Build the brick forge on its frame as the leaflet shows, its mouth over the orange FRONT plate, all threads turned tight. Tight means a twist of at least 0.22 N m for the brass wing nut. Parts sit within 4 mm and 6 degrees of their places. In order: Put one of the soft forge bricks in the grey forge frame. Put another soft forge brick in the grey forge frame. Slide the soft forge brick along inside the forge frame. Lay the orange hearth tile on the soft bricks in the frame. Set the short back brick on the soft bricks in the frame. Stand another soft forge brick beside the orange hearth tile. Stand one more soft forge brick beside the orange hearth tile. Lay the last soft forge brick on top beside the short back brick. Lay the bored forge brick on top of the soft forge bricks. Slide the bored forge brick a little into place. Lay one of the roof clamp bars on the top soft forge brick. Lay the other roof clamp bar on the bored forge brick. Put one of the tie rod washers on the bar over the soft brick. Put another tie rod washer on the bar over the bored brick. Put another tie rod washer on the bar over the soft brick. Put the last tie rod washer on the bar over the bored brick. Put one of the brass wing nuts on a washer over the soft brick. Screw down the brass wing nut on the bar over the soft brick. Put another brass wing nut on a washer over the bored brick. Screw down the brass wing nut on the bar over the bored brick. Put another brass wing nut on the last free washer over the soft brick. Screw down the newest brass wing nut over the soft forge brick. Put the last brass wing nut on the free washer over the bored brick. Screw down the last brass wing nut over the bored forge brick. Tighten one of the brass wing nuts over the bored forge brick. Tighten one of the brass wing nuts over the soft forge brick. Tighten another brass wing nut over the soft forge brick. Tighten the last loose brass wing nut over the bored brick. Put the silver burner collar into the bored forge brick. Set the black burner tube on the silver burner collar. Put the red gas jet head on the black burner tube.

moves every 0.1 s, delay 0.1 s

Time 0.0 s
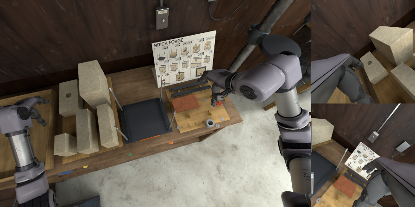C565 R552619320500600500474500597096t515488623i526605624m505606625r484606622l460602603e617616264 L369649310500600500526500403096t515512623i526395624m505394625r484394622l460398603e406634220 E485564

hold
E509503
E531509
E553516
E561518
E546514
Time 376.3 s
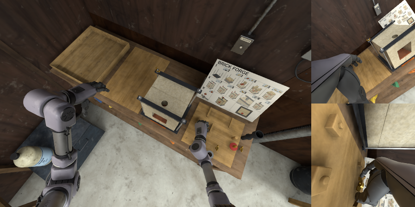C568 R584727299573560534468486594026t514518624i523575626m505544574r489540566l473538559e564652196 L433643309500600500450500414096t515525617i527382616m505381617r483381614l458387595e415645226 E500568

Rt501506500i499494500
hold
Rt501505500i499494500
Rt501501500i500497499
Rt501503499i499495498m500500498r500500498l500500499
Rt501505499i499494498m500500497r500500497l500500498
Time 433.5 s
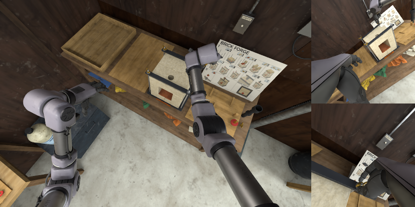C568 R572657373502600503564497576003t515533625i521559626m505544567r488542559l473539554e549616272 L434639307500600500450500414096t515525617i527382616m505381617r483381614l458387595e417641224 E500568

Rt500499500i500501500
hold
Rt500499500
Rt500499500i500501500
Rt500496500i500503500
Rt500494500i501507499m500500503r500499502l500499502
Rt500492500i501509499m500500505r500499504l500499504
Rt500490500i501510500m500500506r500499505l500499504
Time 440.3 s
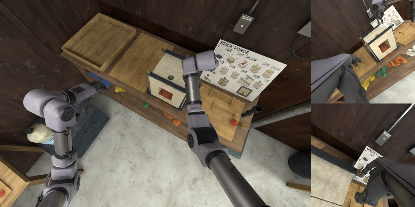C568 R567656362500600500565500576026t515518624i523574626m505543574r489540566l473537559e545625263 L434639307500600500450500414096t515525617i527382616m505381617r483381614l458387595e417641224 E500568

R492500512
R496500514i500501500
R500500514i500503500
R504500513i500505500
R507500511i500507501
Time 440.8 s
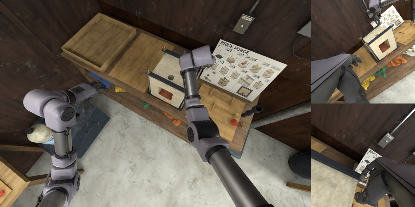C568 R565656368500600500565500576022t515518624i522568625m505543574r489540566l473537559e544619268 L434639307500600500450500414096t515525617i527382616m505381617r483381614l458387595e417641224 E500568

R510500507i501508501
R512500503i501508501
R513500499i501508501
R512500495
R510500491
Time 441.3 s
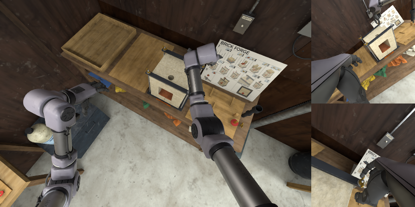C568 R570656370500600500565500576026t515518624i523575626m505543574r489540566l473537559e548617271 L434639307500600500450500414096t515525617i527382616m505381617r483381614l458387595e417641224 E500568

R508500488
R505501486
R501501485i500499500
R496501487i499496500
R494501489i499494499
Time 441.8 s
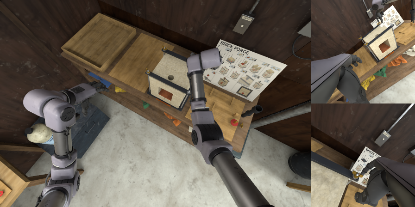C568 R572656364500600501565499576029t515518624i524582626m505543574r489540566l473537559e549623266 L434639307500600500450500414096t515525617i527382616m505381617r483381614l458387595e417641224 E500568

R495501493i499492499
Ri499491499
Ri499492499
Ri499492499
hold
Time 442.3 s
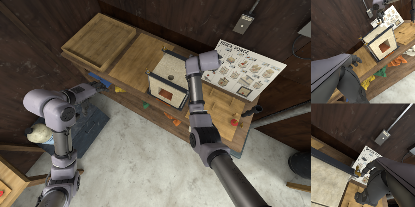C568 R571656362500600500565500576027t515518624i523576625m505543574r489540566l473537559e547625263 L434639307500600500450500414096t515525617i527382616m505381617r483381614l458387595e417641224 E500568

Ri499494500
hold
R498500500
R494500499
R491501498i500498499
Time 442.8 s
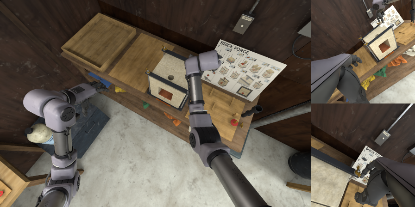C568 R570656362500600500565500576025t515518624i523572626m505543574r489540566l473537559e547625263 L434639307500600500450500414096t515525617i527382616m505381617r483381614l458387595e417641224 E500568

R489501500
R489500504i500500499
R491500508i500501500
R493500510i500502501
R496500511i500503501
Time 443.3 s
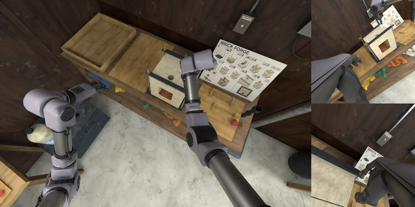C568 R565657363500600500565500576024t515518624i523570624m505543574r489540566l473537559e544623264 L434639307500600500450500414096t515525617i527382616m505381617r483381614l458387595e417641224 E500568

R498500512i500504501
R502500512i500505501
R505500511
R508500509i500506501
R509500507
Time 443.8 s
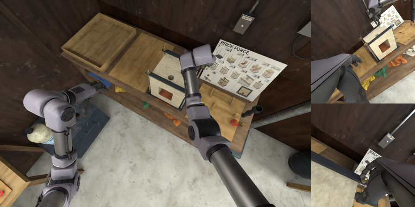C568 R565657370500600500565500576025t515518624i523572626m505543574r489540566l473537559e545618269 L434639307500600500450500414096t515525617i527382616m505381617r483381614l458387595e417641224 E500568

R511500504i500506500
R511500500
R511500496
R510500493
R508500490
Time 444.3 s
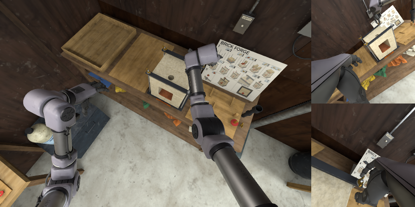C568 R570657370500600500565500576027t515518624i523576626m505543574r489540566l473537559e548617270 L434639307500600500450500414096t515525617i527382616m505381617r483381614l458387595e417641224 E500568

R506500488
R503501487i500499500
R501501488i500497500
R499502492i499494500
Ri499492499
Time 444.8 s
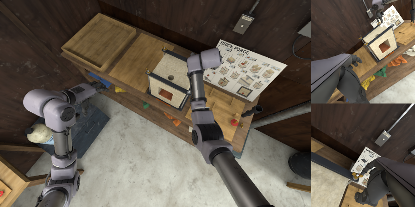C568 R572656365500600501565499576030t515518624i524582626m505543574r489540566l473537559e549623266 L434639307500600500450500414096t515525617i527382616m505381617r483381614l458387595e417641224 E500568

R500501497i499490499
Ri499489499
Ri499488499
Ri499487499
Ri499487498
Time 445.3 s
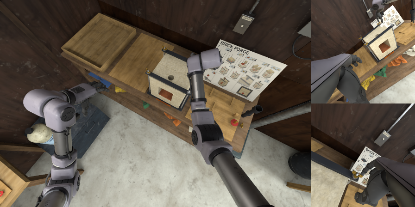C568 R572656365500600501565499576029t515518624i523580626m505543574r489540566l473537559e549623265 L434639307500600500450500414096t515525617i527382616m505381617r483381614l458387595e417641224 E500568

Ri499487498
Ri499487498
Ri499487498
Ri499486498
hold
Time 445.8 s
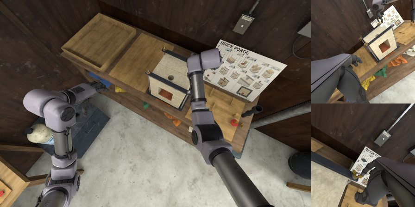C568 R573656365500600501565499576027t515518624i523577626m505543574r489540566l473537559e549623265 L434639307500600500450500414096t515525617i527382616m505381617r483381614l458387595e417641224 E500568

Ri499486498
hold
hold
hold
R502492491500501500500i499487497
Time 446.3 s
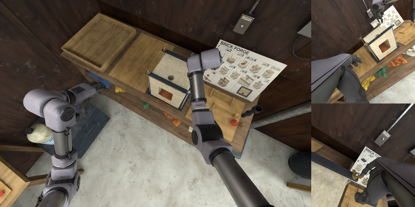C568 R573656365500600501565499576026t515518624i523575626m505543574r489540566l473537559e549623265 L434639307500600500450500414096t515525617i527382616m505381617r483381614l458387595e417641224 E500568

R508485483500503500500t500501500i499492499
R515498472500504501500t500504500i500501500
R523514464501506501500
R526524459500507501500t500504500i500507501
R526525459500507500500t500504500
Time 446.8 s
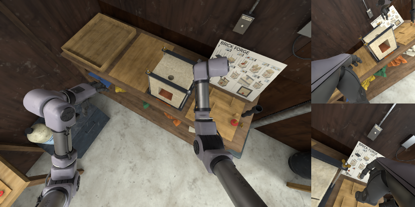C568 R581657351499600502571499571022t515521624i523572625m505543574r489540566l473537559e552631257 L434639307500600500450500414096t515525617i527382616m505381617r483381614l458387595e417641224 E500568

R525524461501507500500t500504500
R526526460501507500500t500501500i500498500
R527525461501507501500t500504499i499493499m500500499r500500499l500500499
R528524463501507501500t500502500i500497500m500500501r500500501l500500501
R530526464500507500500i499496500m500500501r500500501l500500501
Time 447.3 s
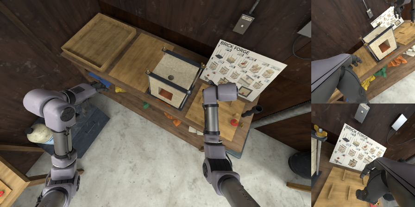C568 R595671330499600504579498561016t515526624i523570625m505544574r489540566l473537559e562643236 L434639307500600500450500414096t515525617i527382616m505381617r483381614l458387595e417641224 E500568

R531526467501507500500t500501500i500498500m500500501r500500501l500500501
R534527470501508501500t501506499i500493499m500500497r500500498l500500498
R536528471501508501500t500500501i500498500m500500499r500500499l500500499
R538527474501508500500t500501500i500498500
R539527476501508500500t499497501i500502501r500500501l500500501
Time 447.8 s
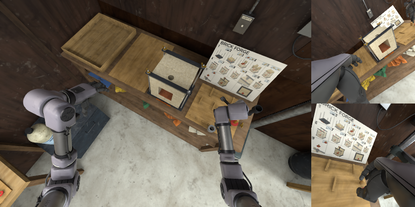C568 R613686312498600506587498549010t515529624i522565625m505543573r489540565l473537559e577645218 L434639307500600500450500414096t515525617i527382616m505381617r483381614l458387595e417641224 E500568

R540527479501508500500t500498500m500500501
R540527481501508500500i500501500
R541528482502508500500
R543528483502508501500
R542527483501508500500
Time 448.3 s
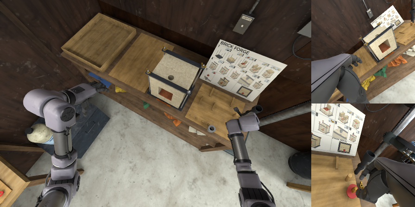C568 R636701302499600509594498535013t515526624i522566625m505543574r489540566l473537560e591642210 L434639307500600500450500414096t515525617i527382616m505381617r483381614l458387595e417641224 E500568

R540527485501508500500
R527526489501505500500
R515523494501503500500
R505516498
R501508500
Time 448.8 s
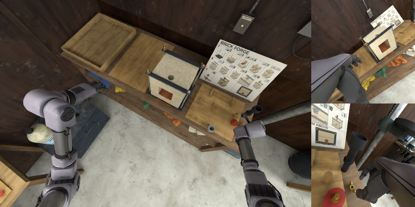C568 R651714296498599510597499525014t515526624i522566625m505543574r489540566l473537560e596639213 L434639307500600500450500414096t515525617i527382616m505381617r483381614l458387595e417641224 E500568

R500503500
hold
hold
R499510504
R498521508
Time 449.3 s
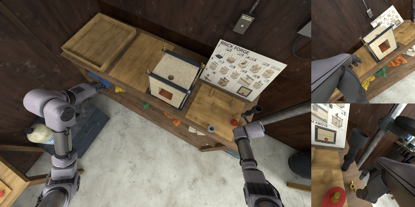C568 R652717295499599511597498525014t515526624i522566625m505543574r489540566l473537560e595639214 L434639307500600500450500414096t515525617i527382616m505381617r483381614l458387595e417641224 E500568

R497523508
R498520504
R500512501
hold
hold
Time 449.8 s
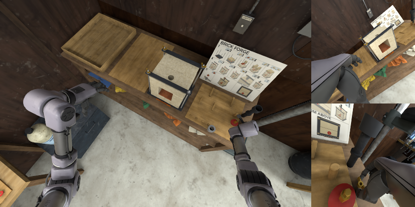C568 R651726298499599511597499525014t515526624i522566625m505543574r489540566l473537560e591639225 L434639307500600500450500414096t515525617i527382616m505381617r483381614l458387595e417641224 E500568

Rt501502500i500499500
Rt501505500i500496500
hold
Rt501506500i500496500
Rt500506500i499495500
Rt500506500
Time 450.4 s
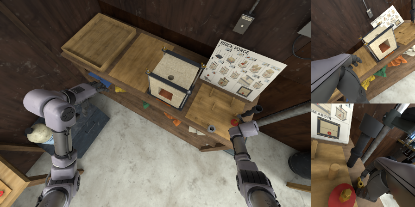C568 R651726298499599511597499525009t515528625i522562626m505543574r489540566l473537560e591639225 L434639307500600500450500414096t515525617i527382616m505381617r483381614l458387595e417641224 E500568

R500502499t500507499i499495500
Rt501508499i500495500
Rt501504499i500499500
Rt501508498i499495498m500500499r500500499l500500499
Rt501512496i499491496m500500497r500500497l500500498
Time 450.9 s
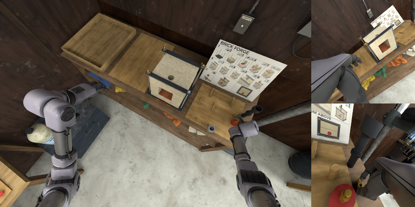C568 R651726299499599511597499525005t514530625i521558626m505543574r489540566l473537560e591639225 L434639307500600500450500414096t515525617i527382616m505381617r483381614l458387595e417641224 E500568

Rt502515495i499489495l500500497
Rt502514496m500500497r500500497
Ri499489496m500500497r500500497l500500498
Rm500500497l500500498
Rm500500497r500500497l500500498
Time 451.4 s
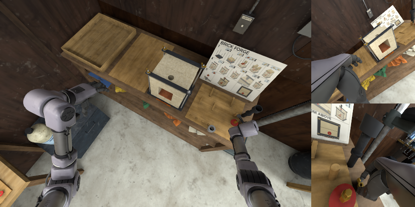C568 R651726299499599511597499525003t514532624i521558625m505544570r489540562l473537556e591639225 L434639307500600500450500414096t515525617i527382616m505381617r483381614l458387595e417641224 E500568

hold
R500501498m500500497r500501497l500501498
R500498498
R500495498m500500497r500501498l500501498
R501492500
R500493501m500501498r500501498l500501498
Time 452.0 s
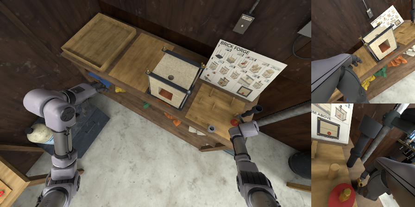C568 R651725298499599511597499525003t513533624i521558626m505544565r488541558l473538553e591640224 L434639307500600500450500414096t515525617i527382616m505381617r483381614l458387595e417641224 E500568

R500496500
hold
hold
hold
R500496500
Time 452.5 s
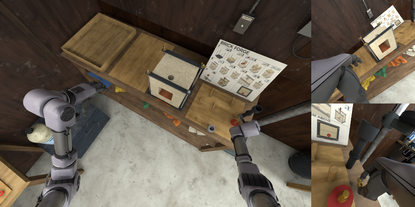C568 R651723298499599511597498525003t513533624i521558626m505545563r488542556l472539551e592640222 L434639307500600500450500414096t515525617i527382616m505381617r483381614l458387595e417641224 E500568

R500490501t504512497i499488495m500501499r500501500l500501500
R498480502500498500500
R493470504500495500500
R482467507500490500500
R472469511500485500500
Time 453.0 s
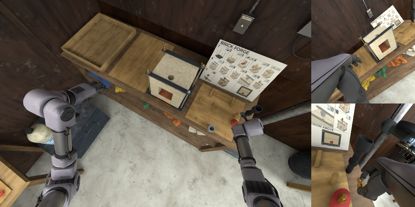C568 R648713299499599511595498530004t514532625i521557625m505546562r488543556l472540551e594640216 L434639307500600500450500414096t515525617i527382616m505381617r483381614l458387595e417641224 E500568

R468470514500483500500
R468472515499482500500
R467474515499481500500
R467474515500482501500
R468473514500482501500
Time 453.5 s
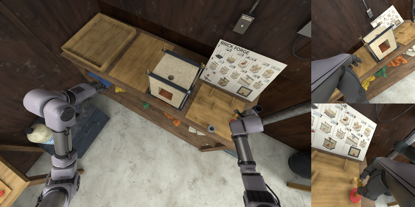C568 R630697307496600509580498560004t514532625i521557625m505546562r488543556l472540551e594640208 L434639307500600500450500414096t515525617i527382616m505381617r483381614l458387595e417641224 E500568

R468473514500481501500
R466473515500481501500
R467473515500482501500
R468473515500482500500
R468473515500482500500
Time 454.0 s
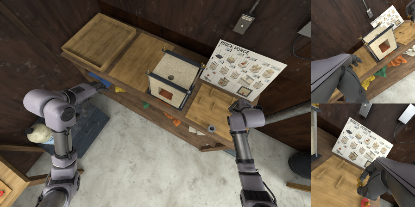C568 R612682315493599507555498584004t514532625i521557625m505546562r488543556l472540551e592641209 L434639307500600500450500414096t515525617i527382616m505381617r483381614l458387595e417641224 E500568

R467473515500482501500
R467473515500481501500
R467473515500482501500
R468473515500482501500
R468473515500482500500
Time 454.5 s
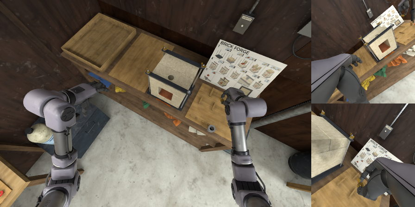C568 R594667323491599505523498597004t514532625i521557625m505546562r488543556l472540551e586643218 L434639307500600500450500414096t515525617i527382616m505381617r483381614l458387595e417641224 E500568

R468473515500482500500
R467473514499482501500
R468473514499482501500
R468473515500482500500
R469475514500483500500
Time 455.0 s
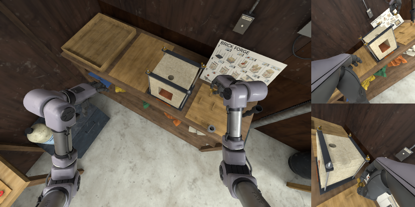C568 R576652331490599501488498599004t514532625i521557625m505546562r488543556l472540551e577641233 L434639307499600500450500414096t515525617i527382616m505381617r483381614l458387595e417641224 E500568

R474479511500486500500
R482485508500490501500
R490492505500494501500
R497497502
hold
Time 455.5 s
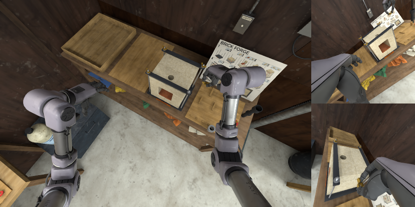C568 R565643335490599499468498595004t514532625i521557625m505546562r488543556l472540551e569638245 L434639307500600500450500414096t515525617i527382616m505381617r483381614l458387595e417641224 E500568

hold
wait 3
R501501500
hold
R500500500
hold
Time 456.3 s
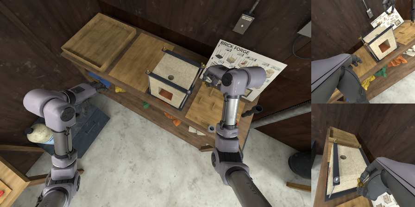C568 R565644335489599499468498595004t514532625i521557625m505546562r488543556l472540551e570638245 L434639307500600500450500414096t515525617i527382616m505381617r483381614l458387595e417641224 E500568

B500501500
B498510500
B496524499
B495535498
B495536498
B496526499
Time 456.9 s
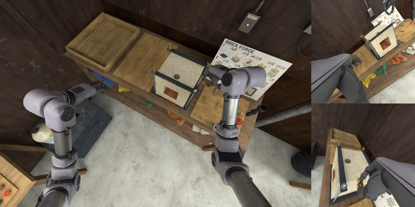C570 R554651331489599499469498595004t514532625i521557625m505546562r488543556l472540551e561645241 L423647303499600500450500414096t515525617i527382616m505381617r483381614l458387595e408649220 E500568

hold
hold
hold
hold
hold
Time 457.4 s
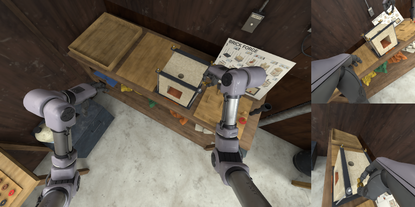C568 R566647336489599499469498595004t514532625i521557625m505546562r488543556l472540551e569641246 L434643309500600500449500414096t515525617i527382616m505381617r483381614l458387595e416645226 E500568

R501508500
R501516499
R501517499
R501512500
R500507500
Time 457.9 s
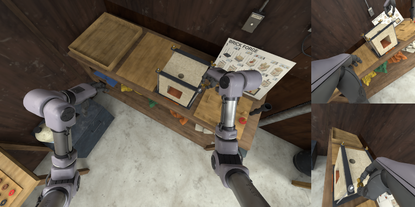C568 R566653336489599499469498595004t514532625i521557625m505546562r488543556l472540551e569643244 L434643309500600500449500414096t515525617i527382616m505381617r483381614l458387595e416645226 E500568

R500504500
hold
hold
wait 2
R494502498
R489504496
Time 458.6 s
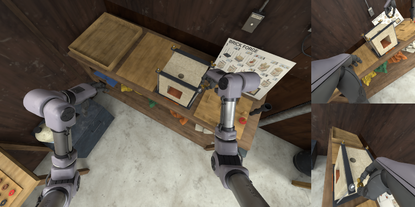C568 R566655336489599499469498595004t514532625i521557625m505546562r488543556l472540551e569643243 L434643309500600500449500414096t515525617i527382616m505381617r483381614l458387595e416645226 E500568

R491505497
R496505499
hold
hold
R500500500
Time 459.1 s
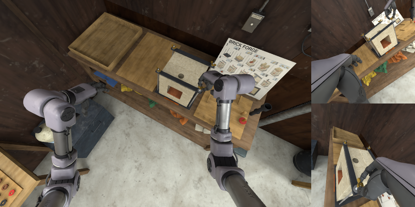C568 R563657335489599499469498595004t514532625i521557625m505546562r488543556l472540551e565644241 L434643309500600500449500414096t515525617i527382616m505381617r483381614l458387595e416645226 E500568

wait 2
R500501500500501499500
R500502500
R500502500499500500500
R500502500
R500502500
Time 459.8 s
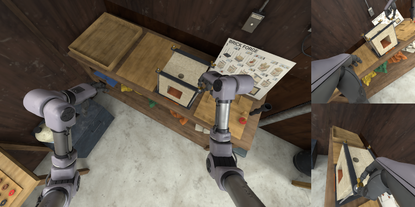C568 R563658335490599498470499595004t514532625i521557625m505546562r488543556l472540551e565644241 L434643309500600500449500414096t515525617i527382616m505381617r483381614l458387595e416645226 E500568

hold
R500502500
R500502500
R500503500
R500503500
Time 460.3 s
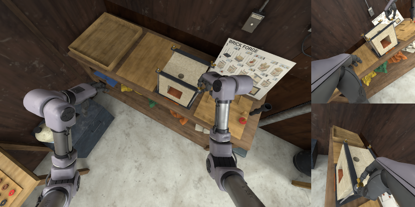C568 R563659334490599498470499595004t514532625i521557625m505546562r488543556l472540551e564645241 L434643309500600500449500414096t515525617i527382616m505381617r483381614l458387595e416645226 E500568

R500504500
R500505500
R500505500
R500505500t504512497i499489496
Rt504508498i499492497
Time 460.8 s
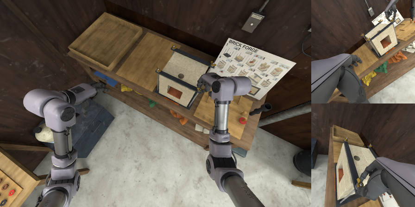C568 R563661335490599498470499595004t514532625i521558625m505546562r488543556l472540551e564645240 L434643309500600500449500414096t515525617i527382616m505381617r483381614l458387595e416645226 E500568

R500499500m500499501r500500501
hold
hold
Rt502509498
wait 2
Rt502506498i500494498
Rt501501500i500499500
R500501499t500499500i500501500
hold
Rt500499500i500501500
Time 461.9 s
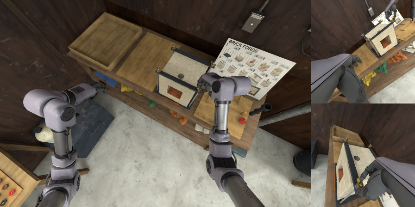C568 R563661335490599498470499595006t515531625i521559626m505545563r488543557l472540551e564645240 L434643309500600500449500414096t515525617i527382616m505381617r483381614l458387595e416645226 E500568

Ri500501500
Rt500496500i500504500
Rt501494500i501508500m500499504r500499503l500499503
Rt501491500i501510500m500500506r500498506l501498505
Rt500491499i501511500m500500506r500497507l501498506
Rm500500506r500499505
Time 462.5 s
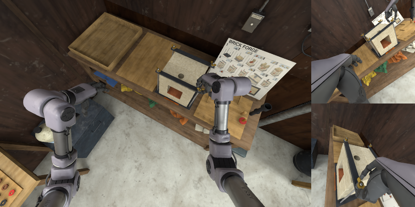C568 R563661334490599498470499595018t515523625i522569626m505544568r488541561l473539555e564645240 L434643309500600500449500414096t515525617i527382616m505381617r483381614l458387595e416645226 E500568

Rm500499505r500499503l500499503
Rr500500502
Rm500500502l500500502
R502499500501500499500r500500501
R506498497501500496500
